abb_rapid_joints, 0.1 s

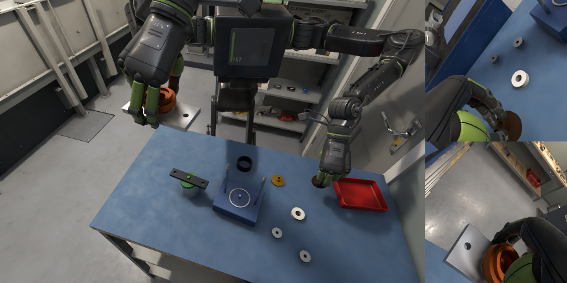R joints 113 23 -76 56 59 -104 42, 620 -241 409, -7 -15 -99, 92 -39 -1, 53, tips 15 12 124, 24 80 125, 6 80 125, -10 43 56, -22 42 51. L joints 104 46 -118 103 60 -47 47, 559 204 92, 7 17 -98, -92 39 0, 7, tips 15 -34 124, 23 -58 124, 6 -54 125, -10 -43 56, -22 -42 51. Torso joints 458. Base. Camera 908 -154 639, -67 2 -74, 0 100 2
T_ROB_R: MoveAbsJ [112.7,22.6,-75.5,55.8,58.7,-104.1,42.4], vmax, fine, tool0;
T_ROB_R: g_MoveTo 53.2;
T_ROB_R: Set_thumb [15.0,12.0,124.4];
T_ROB_R: Set_index [23.9,80.3,125.2];
T_ROB_R: Set_middle [6.2,80.0,125.4];
T_ROB_R: Set_ring [-9.8,42.6,55.8];
T_ROB_R: Set_little [-22.0,41.8,50.7];
T_ROB_L: MoveAbsJ [104.5,45.7,-118.5,102.7,59.5,-47.1,46.8], vmax, fine, tool0;
T_ROB_L: g_MoveTo 7.1;
T_ROB_L: Set_thumb [14.7,-33.7,123.8];
T_ROB_L: Set_index [23.3,-58.2,124.4];
T_ROB_L: Set_middle [5.7,-53.5,125.1];
T_ROB_L: Set_ring [-9.9,-43.1,56.3];
T_ROB_L: Set_little [-22.0,-42.1,51.1];
Set_torso [457.5];
Set_base [0.0,0.0,0.0];

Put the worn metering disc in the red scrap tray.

T_ROB_R: MoveAbsJ [112.8,22.5,-75.5,55.6,58.7,-104.1,42.4], vmax, fine, tool0;
T_ROB_R: g_MoveTo 38.3;
T_ROB_R: Set_thumb [15.0,27.0,122.4];
T_ROB_R: Set_index [23.4,73.3,124.4];
T_ROB_R: Set_middle [6.3,71.9,123.2];
T_ROB_R: Set_ring [-9.9,42.9,55.8];
T_ROB_R: Set_little [-21.3,41.0,51.4];
T_ROB_L: MoveAbsJ [105.8,51.8,-120.8,100.7,63.5,-42.8,37.7], vmax, fine, tool0;
T_ROB_L: g_MoveTo 0.0;
T_ROB_L: Set_thumb [14.8,-42.1,121.4];
T_ROB_L: Set_index [22.6,-54.3,123.4];
T_ROB_L: Set_middle [6.2,-48.5,122.2];
T_ROB_L: Set_ring [-10.0,-42.7,56.7];
T_ROB_L: Set_little [-21.6,-42.2,51.2];
